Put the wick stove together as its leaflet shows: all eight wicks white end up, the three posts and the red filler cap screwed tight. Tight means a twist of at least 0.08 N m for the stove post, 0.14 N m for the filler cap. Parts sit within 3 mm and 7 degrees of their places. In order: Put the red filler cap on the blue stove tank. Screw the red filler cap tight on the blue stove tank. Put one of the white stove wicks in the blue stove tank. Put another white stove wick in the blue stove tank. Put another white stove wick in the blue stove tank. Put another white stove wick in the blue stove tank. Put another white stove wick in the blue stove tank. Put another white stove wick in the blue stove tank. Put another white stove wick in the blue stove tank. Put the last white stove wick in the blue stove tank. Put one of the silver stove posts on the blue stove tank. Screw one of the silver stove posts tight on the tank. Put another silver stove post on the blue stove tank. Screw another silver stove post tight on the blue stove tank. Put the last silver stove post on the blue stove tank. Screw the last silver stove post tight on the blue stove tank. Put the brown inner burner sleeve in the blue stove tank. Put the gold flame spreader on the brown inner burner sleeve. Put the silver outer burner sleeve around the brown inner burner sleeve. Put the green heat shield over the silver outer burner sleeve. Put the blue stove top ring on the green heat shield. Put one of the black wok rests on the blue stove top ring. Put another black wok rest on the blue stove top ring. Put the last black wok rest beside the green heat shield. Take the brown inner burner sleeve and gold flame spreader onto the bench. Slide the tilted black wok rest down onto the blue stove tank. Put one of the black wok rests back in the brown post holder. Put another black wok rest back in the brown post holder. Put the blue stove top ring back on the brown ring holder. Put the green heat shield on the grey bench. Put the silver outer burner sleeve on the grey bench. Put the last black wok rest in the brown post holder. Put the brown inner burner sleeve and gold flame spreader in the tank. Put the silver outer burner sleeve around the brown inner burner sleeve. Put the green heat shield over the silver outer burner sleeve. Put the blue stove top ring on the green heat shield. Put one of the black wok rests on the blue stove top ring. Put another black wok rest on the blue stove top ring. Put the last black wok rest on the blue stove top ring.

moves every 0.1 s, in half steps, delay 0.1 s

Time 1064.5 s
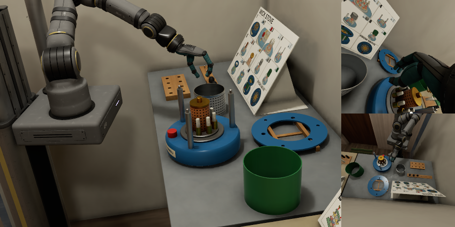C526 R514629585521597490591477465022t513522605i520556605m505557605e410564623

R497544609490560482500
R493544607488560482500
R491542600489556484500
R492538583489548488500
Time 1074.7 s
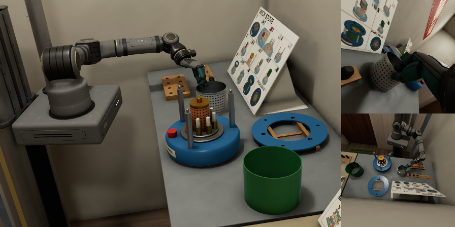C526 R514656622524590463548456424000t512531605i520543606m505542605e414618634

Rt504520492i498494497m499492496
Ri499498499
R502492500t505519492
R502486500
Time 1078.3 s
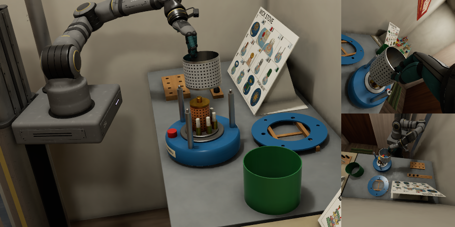C526 R507609572507596475528474408000t513531604i520539605m507541604e421587633

R482502430505510503500e520490490
R484512442505508503500
R489522453504506501500
R492526471
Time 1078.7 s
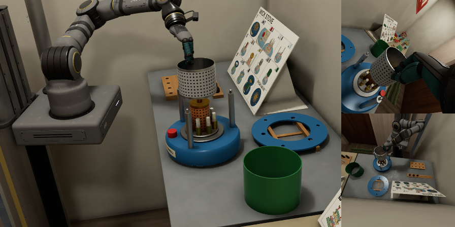C526 R504610561504597477523477405000t513531604i520540605m507541604e424584631

R497524484
R499518494500502500500
R502512498
hold
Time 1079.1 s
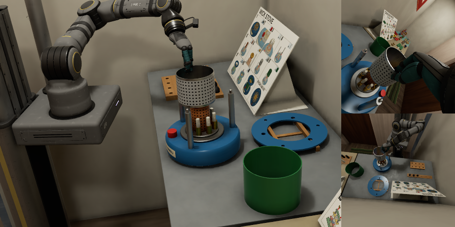C526 R503614558504598478521478405000t513531604i520540605m507541604e425585631

hold
hold
R506502501502500500500
R511506502504500499500
R513512502
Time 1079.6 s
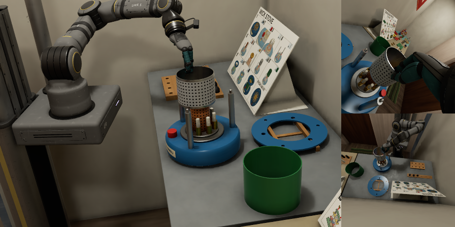C526 R503615559504598478521478405000t513531604i520540605m507541604e425585631

R508520498504500499500
R504528499
R502536498
R502544498
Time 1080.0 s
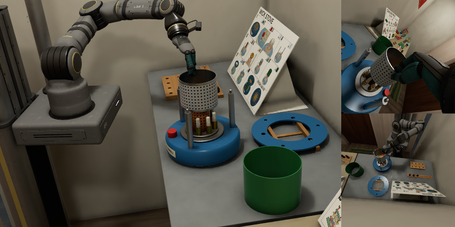C526 R505618559504598481521480404000t513531604i520540605m507541604e427585630

R500550498
R500556498
R500558498
R502556498
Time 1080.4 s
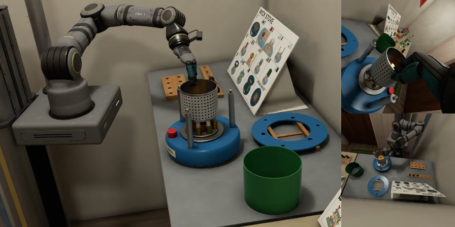C526 R505627559504598481521480404000t513531604i520540605m507541604e427588631

R502548498
R500540498e501522504
R500532498
R500526498
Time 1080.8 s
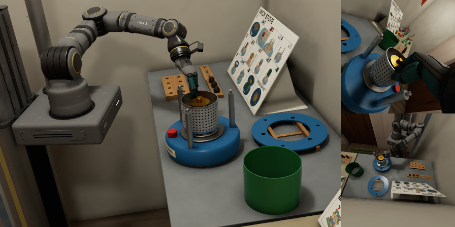C526 R505636559504598481520480404000t513531604i520540605m507541604e427591632

R500518498
R500510498t505520492i499497499m497492496
hold
Rm499493497
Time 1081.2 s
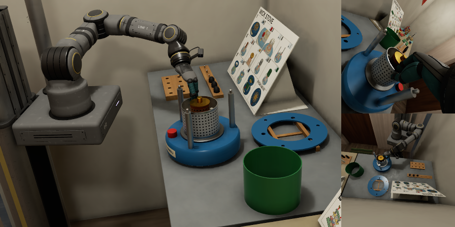C526 R505640559505598481521480404000t513532604i520540605m506542604e427593632

Rt505519492m502495498
hold
Rt503514494m500495497
R500500500t500505499i499499500m500498499
R500500502t499499500i500501500m499500500
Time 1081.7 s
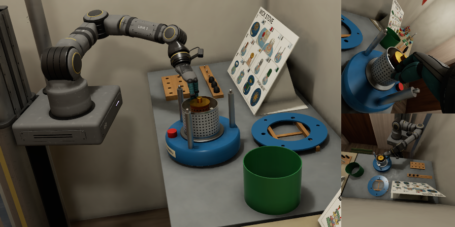C526 R505640559505598481521480404000t514533604i520542605m505543606e427593632

Rt499498500m499501500
Rt500498500i500503501m500502500
Rt500498499i501506501m499503499
Rt500495500i500508501m499506500
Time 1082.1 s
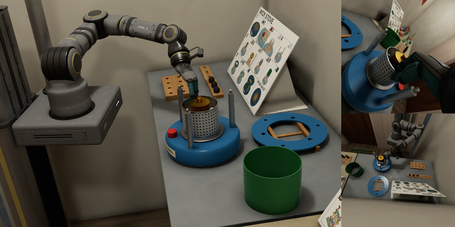C526 R505640560505598481521480404001t513530605i520543606m504545606e427594632

R500500498i500511500m500506500
Rt500498500i500507500m501505500
Ri500505498m502504500
Rt499501500m502503500
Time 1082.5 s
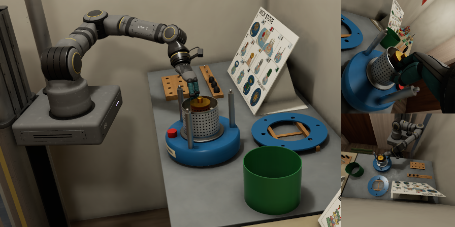C526 R505640560505598481521480404012t513526604i520551606m504550605e427594632

hold
Rm501502500
hold
hold
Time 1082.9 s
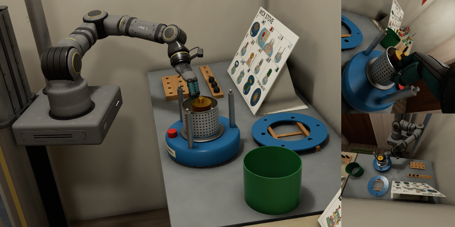C526 R505640560505598481520480404013t512526604i520552605m506553605e427594632

R502494498
R502486498
R502476498m500500501
R499468496m499499500
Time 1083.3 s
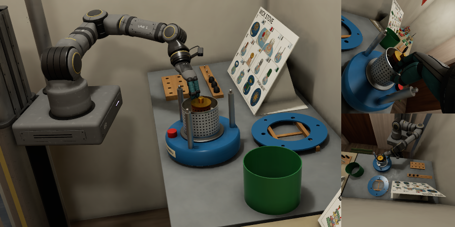C526 R505639560505598481520480404013t512526604i520552605m506553605e427593632

R501460494
R501454494
R503454493m500499500
R500456492
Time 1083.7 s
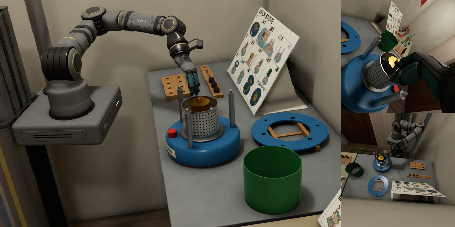C526 R505632559505598481521480404013t512527604i520552605m505552605e427590632

R502464491
R501472494
R501482496
R502490498
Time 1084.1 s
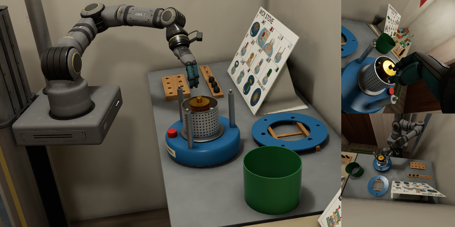C526 R505625558505598481521480404012t512527604i520552605m505552605e427588631

hold
hold
hold
R504498481498492498500t500497500i500503500m500503500
R511498463496484499500t500495500i500505500m500505500
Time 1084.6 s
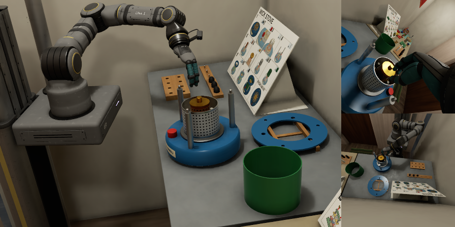C526 R505625558505598481521480404012t512526604i520552605m505552605e427587631

R519496441491472498500t500496500
R526498425489466496500
R530498408487456495500
R534502393486450493500
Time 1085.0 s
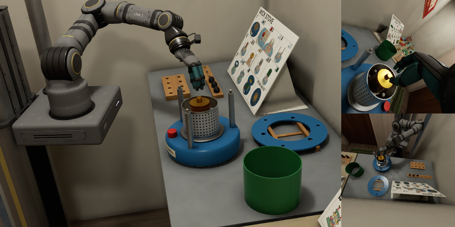C526 R509624548510597477536475410021t512522604i520557605m505556605e429583628

R535508389486448493500
R531516390486452491500
R530520396488454490500
R528516405489456488500
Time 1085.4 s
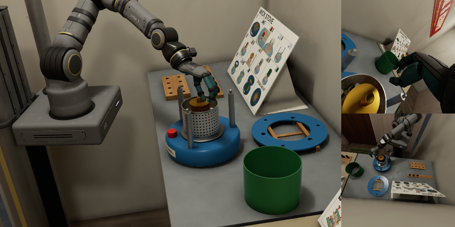C526 R515626529520594474560467427022t512522604i520557605m505557605e435563612

R530506414491458487500e501420300
R531498420491460485500e503462342
R533500420491460485500e516494374
R533508410493456485500e527514382
